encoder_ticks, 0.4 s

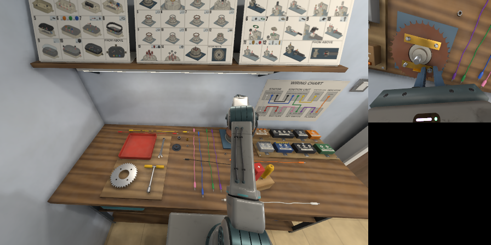R joints 6 62 -17 54 17 65 -40, 724 -163 101, 0 0 -100, -32 95 0, 18. Torso joints 591. Base. Head 2 41. Camera 8 154 760, 75 3 -66, 4 -100 0
2121,2756,1853,2666,2238,2792,1592,18,591,0,0,2048,2074,2517

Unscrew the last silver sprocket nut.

2082,2771,1758,2664,2329,2807,2104,18,591,0,0,2048,2074,2517
